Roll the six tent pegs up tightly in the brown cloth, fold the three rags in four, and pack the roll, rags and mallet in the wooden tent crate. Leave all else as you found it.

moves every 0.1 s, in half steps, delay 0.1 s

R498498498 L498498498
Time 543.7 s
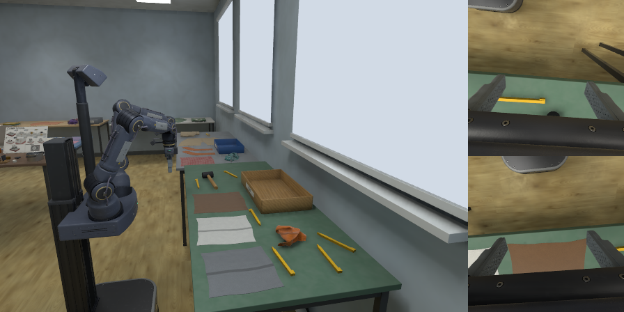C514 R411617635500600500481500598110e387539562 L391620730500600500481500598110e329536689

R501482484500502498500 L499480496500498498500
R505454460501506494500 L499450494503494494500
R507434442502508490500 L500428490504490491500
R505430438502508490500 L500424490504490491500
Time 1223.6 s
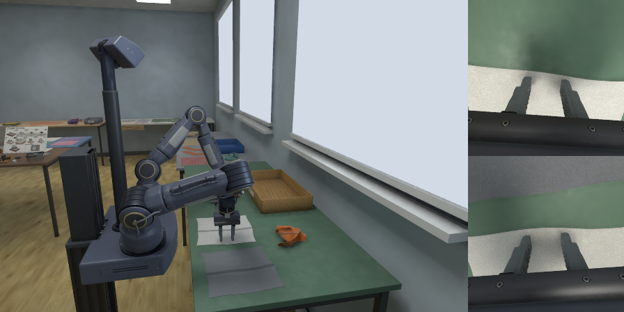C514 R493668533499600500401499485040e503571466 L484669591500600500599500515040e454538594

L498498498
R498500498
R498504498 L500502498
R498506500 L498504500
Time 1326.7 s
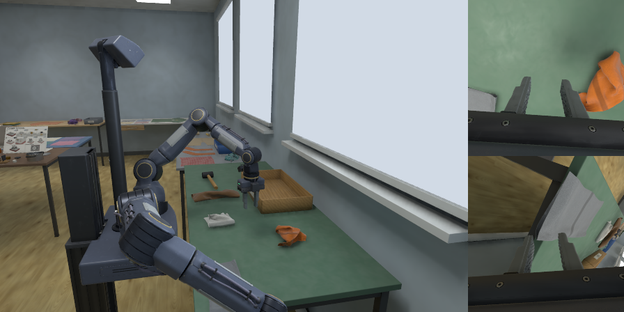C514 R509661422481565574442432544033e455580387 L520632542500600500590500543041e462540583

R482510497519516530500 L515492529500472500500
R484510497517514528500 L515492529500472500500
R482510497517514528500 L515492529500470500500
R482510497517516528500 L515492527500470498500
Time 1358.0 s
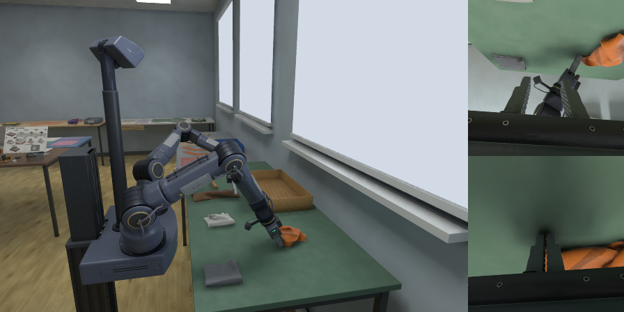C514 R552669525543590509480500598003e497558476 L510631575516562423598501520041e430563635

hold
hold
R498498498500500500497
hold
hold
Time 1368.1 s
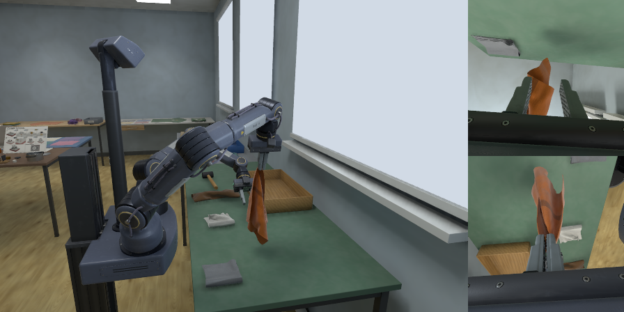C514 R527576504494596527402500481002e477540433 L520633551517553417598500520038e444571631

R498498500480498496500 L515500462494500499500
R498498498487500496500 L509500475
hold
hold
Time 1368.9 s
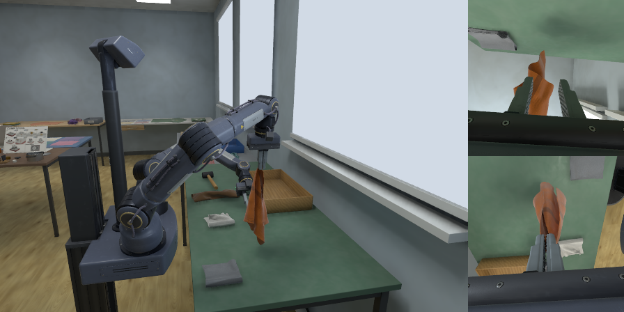C514 R527576504497599514402500480002e478538438 L523633544517550415598500520035e449575629

hold
hold
hold
hold
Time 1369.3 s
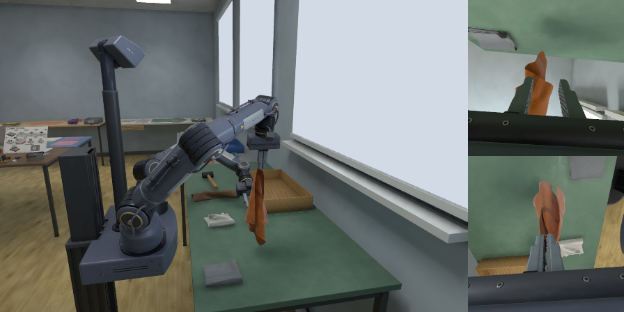C514 R527576504497599515402500480002e478538438 L523633544517550415598500520035e449575629

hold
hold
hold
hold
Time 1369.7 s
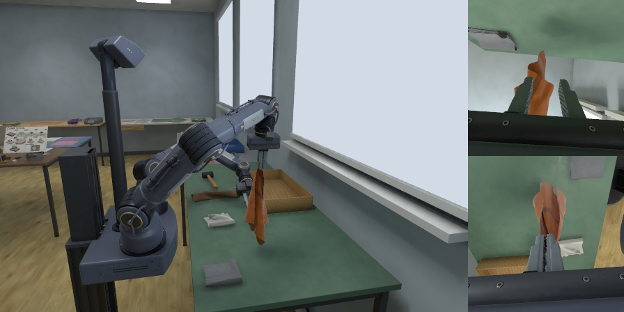C514 R527576504497599515402500480002e478538438 L523633544517550415598500520035e449575629

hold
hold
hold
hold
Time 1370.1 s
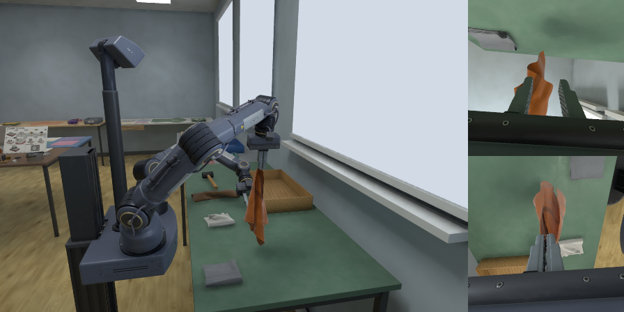C514 R527576504497599515402500480002e478538438 L523633544517550415598500520035e449575629

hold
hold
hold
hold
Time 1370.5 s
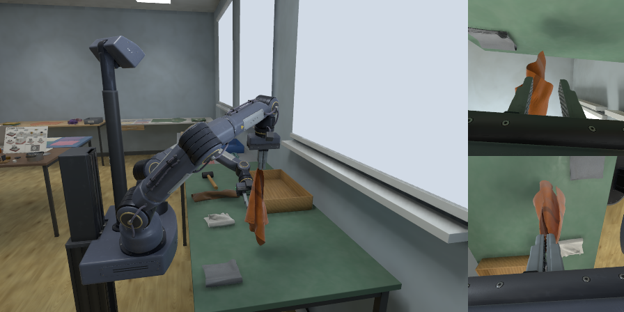C514 R527576504497599515402500480002e478538438 L523633544517550415598500520035e449575629

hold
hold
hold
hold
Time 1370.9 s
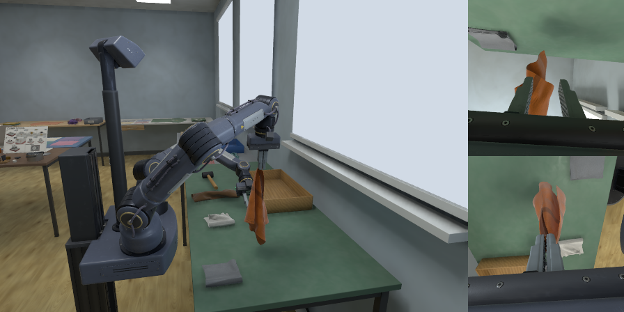C514 R527576504497599515402500480002e478538438 L523633544517550415598500520035e449575629

R496498499498516502500e504502501
R496498499498532502500
R498500500496538501500
R498498500496538499500
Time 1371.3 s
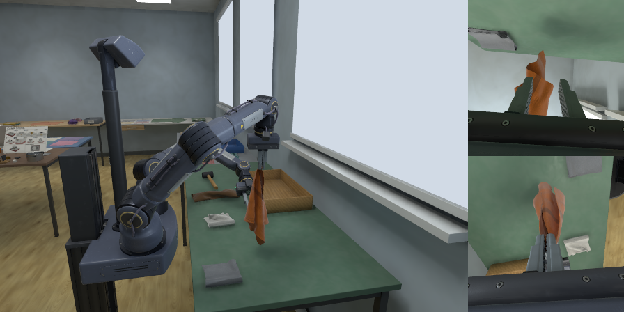C514 R527576504499599514400499495002e478538438 L523633544517550415598500520035e449575629

R498498500496538499500
R496498499496538501500
R496498499496538501500
R498498500496538501500
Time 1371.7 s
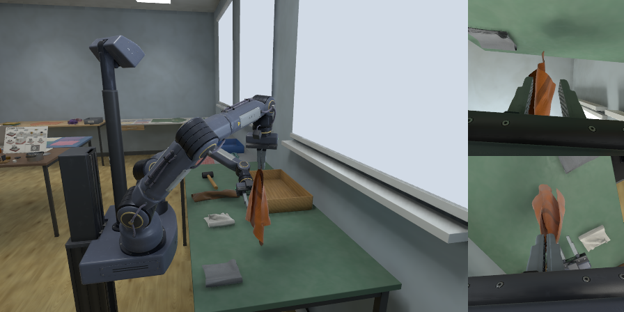C514 R527576504501599510403499523002e476535440 L523633544517550415598500520035e449575629

R498498500496538501500
R498498500496540501500
R496498499496540501500e501500508
R496500497498538502500
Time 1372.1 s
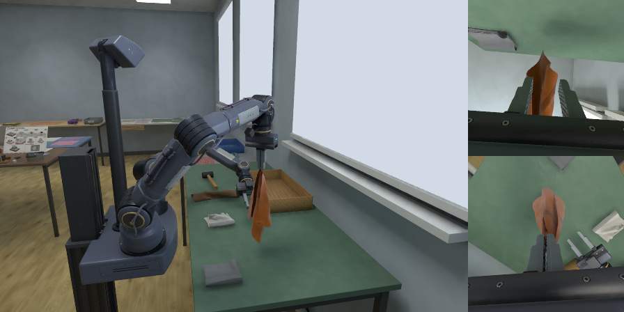C514 R527576504503600506414499550002e475533442 L523633544517550415598500520035e449575629

R498500498498536502500
R498498498497538504500
R496498499497540504500
R498500500497538504500
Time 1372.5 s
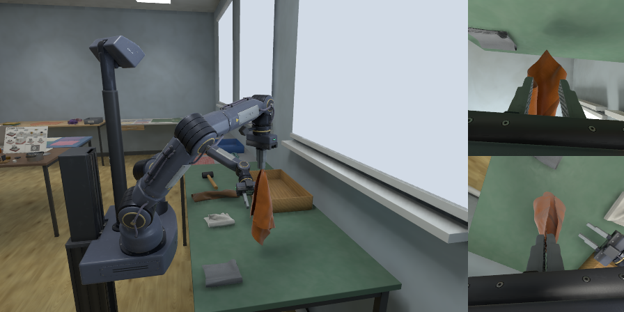C514 R527576504502600503431499572002e474533444 L523633544517550415598500520035e449575629

R498498498497538504500
R498498498497538504500
R498498500497538504500
R496500499497538504500
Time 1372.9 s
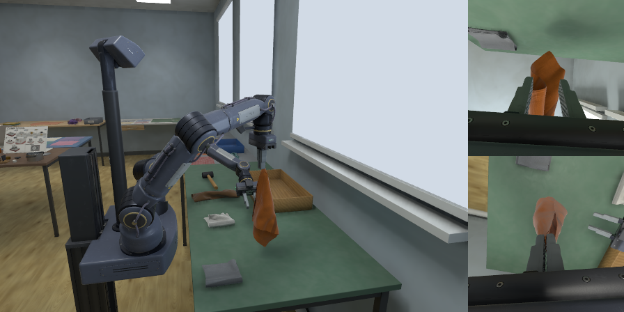C514 R527576504500600501454499589002e474532446 L523633544517550415598500520035e449575629

R496500499498538502500
R498498498500538502500
R498498498499538504500
R498498498501538504500e509506506
